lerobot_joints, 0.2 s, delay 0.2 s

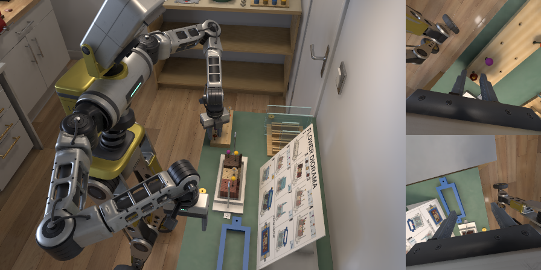R joints 80 70 -74 118 90 -98 129, 378 -299 234, 0 -1 -100, -99 -14 0, 78. L joints 78 60 -113 126 -116 68 21, 305 226 52, 0 0 -100, 79 62 0, 31. Torso joints 466. Base. Camera 581 -750 1065, -23 67 -71, 95 30 -2
{"right_j1.pos": 79.8, "right_j2.pos": 69.7, "right_j3.pos": -73.6, "right_j4.pos": 117.5, "right_j5.pos": 89.8, "right_j6.pos": -97.9, "right_j7.pos": 129.4, "right_grip.pos": 71, "left_j1.pos": 78.1, "left_j2.pos": 60.2, "left_j3.pos": -112.9, "left_j4.pos": 126.1, "left_j5.pos": -115.8, "left_j6.pos": 67.8, "left_j7.pos": 20.5, "left_grip.pos": 28, "t1.pos": 466.1, "forward.pos": 0.0, "left.pos": 0.0, "turn_left.pos": 0.0}

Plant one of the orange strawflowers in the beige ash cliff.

{"right_j1.pos": 79.8, "right_j2.pos": 69.7, "right_j3.pos": -73.6, "right_j4.pos": 117.5, "right_j5.pos": 89.8, "right_j6.pos": -97.9, "right_j7.pos": 129.4, "right_grip.pos": 71, "left_j1.pos": 78.0, "left_j2.pos": 60.2, "left_j3.pos": -112.9, "left_j4.pos": 126.1, "left_j5.pos": -115.9, "left_j6.pos": 67.7, "left_j7.pos": 20.6, "left_grip.pos": 16, "t1.pos": 466.1, "forward.pos": 0.0, "left.pos": 0.0, "turn_left.pos": 0.0}
